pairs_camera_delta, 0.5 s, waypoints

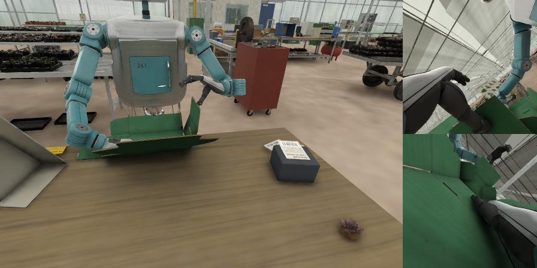R -270 109 838, 34 78 52, 92 -39 -2, 30, tips 55 104 75, 27 144 97, 4 154 102. L -47 -155 832, -78 62 -8, 45 64 63, 96, tips 15 11 122, 22 -106 124, 5 -106 125. Base. Camera 1287, 3 -87 -49

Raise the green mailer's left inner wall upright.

R: position x=-5 y=+12 z=+9 rotation rx=-0.1 ry=-2.1 rz=+3.7 grip=-15 thumb thumb_x=+0 thumb_y=+0 thumb_z=+0 index index_x=+0 index_y=-8 index_z=+8 middle middle_x=+1 middle_y=-18 middle_z=+16 | L: position x=-97 y=+17 z=-20 rotation rx=+3.3 ry=+5.3 rz=-5.1 thumb thumb_x=-1 thumb_y=-4 thumb_z=+1 index index_x=+0 index_y=+0 index_z=+0 | base forward=+0 left=+0 turn_left=+0.0
